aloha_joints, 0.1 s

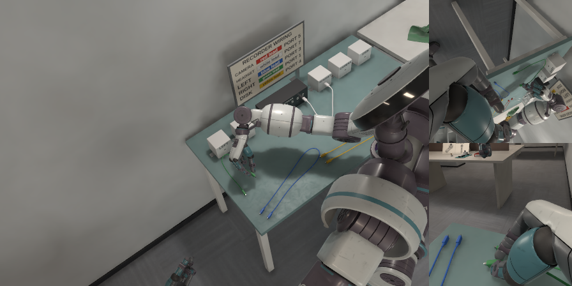R joints 38 19 -24 79 78 -94 -36, 579 -70 80, -54 20 -82, 32 95 2, 0, tips 23 45 153, 24 70 155, 8 55 79. L joints 34 66 -46 71 152 -86 63, 538 433 215, -4 -91 41, -3 41 91, 11, tips 21 -36 153, 23 -80 155, 9 -54 93. Torso joints 553. Base. Camera -31 666 1560, 45 -43 -79, -83 -52 -19
[0.599, 1.156, -0.806, 1.242, 2.653, -1.509, 1.092, 0.09, 0.021, -0.036, 0.153, 0.023, -0.080, 0.155, 0.009, -0.054, 0.093, 0.655, 0.338, -0.427, 1.381, 1.355, -1.639, -0.620, 0.00, 0.023, 0.045, 0.153, 0.024, 0.070, 0.155, 0.008, 0.055, 0.079, 0.553, 0.000, 0.000, 0.000]

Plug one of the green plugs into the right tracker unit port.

[0.599, 1.157, -0.806, 1.242, 2.653, -1.508, 1.092, 0.09, 0.021, -0.036, 0.153, 0.023, -0.080, 0.155, 0.009, -0.054, 0.092, 0.681, 0.366, -0.464, 1.431, 1.324, -1.664, -0.704, 0.00, 0.023, 0.053, 0.151, 0.025, 0.062, 0.153, 0.008, 0.055, 0.079, 0.553, 0.000, 0.000, 0.000]
